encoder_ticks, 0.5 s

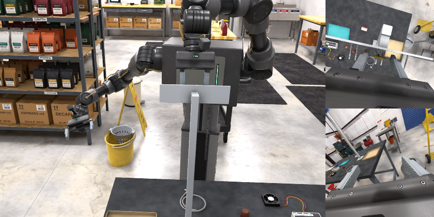R joints -49 36 45 98 -40 44 -135, 292 -540 148, 88 46 -7, 44 -87 -24, 110. L joints 141 -7 -124 68 -70 39 -8, 609 38 525, 37 7 -93, 19 -98 0, 55. Torso joints 844. Base. Camera 1435 141 840, -89 -21 -40, -24 97 1
1494,2462,2565,3165,1594,2554,510,110,3647,1964,638,2819,1246,2492,1961,55,844,0,0,2048

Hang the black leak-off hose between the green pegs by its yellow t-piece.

1494,2462,2565,3165,1594,2555,509,110,3718,1934,619,2764,1202,2590,1903,101,844,0,0,2048
